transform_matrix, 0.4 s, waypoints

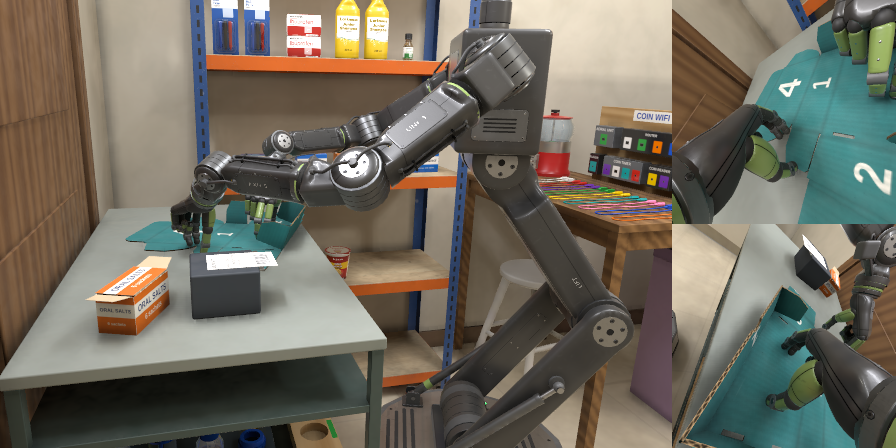R 518 -8 17, 9 0 -100, 2 100 1, 77, tips 14 2 124, 24 95 125, 6 92 125, -10 40 65, -22 40 59. L 636 146 20, 10 -9 -99, -70 70 -13, 44, tips 12 -16 125, 24 -75 125, 6 -75 126, -10 -40 66, -21 -39 60. Base. Camera 215 1235 372, 10 -96 -26, -99 -11 2
right matrix: -0.996 0.025 0.091 0.518 0.025 1.000 0.005 -0.008 -0.090 0.007 -0.996 0.017; gripper: 0.077; thumb: 0.014 0.002 0.124; index: 0.024 0.095 0.125; middle: 0.006 0.092 0.125; ring: -0.010 0.040 0.065; little: -0.022 0.040 0.059
left matrix: -0.709 -0.699 0.096 0.636 -0.705 0.703 -0.087 0.146 -0.007 -0.129 -0.992 0.020; gripper: 0.044; thumb: 0.012 -0.016 0.125; index: 0.024 -0.075 0.125; middle: 0.006 -0.075 0.126; ring: -0.010 -0.040 0.066; little: -0.021 -0.039 0.060
base: 0.000 0.000 0.000

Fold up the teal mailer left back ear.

right matrix: -0.996 0.027 0.085 0.517 0.027 1.000 -0.001 -0.014 -0.085 0.002 -0.996 -0.004; gripper: 0.076; thumb: 0.015 0.003 0.125; index: 0.023 0.093 0.126; ring: -0.010 0.040 0.064; little: -0.021 0.040 0.058
left matrix: -0.705 -0.703 0.094 0.637 -0.709 0.699 -0.095 0.139 0.001 -0.134 -0.991 0.046; gripper: 0.029; thumb: 0.020 -0.022 0.124; index: 0.023 -0.075 0.125; middle: 0.006 -0.074 0.125; little: -0.021 -0.039 0.059
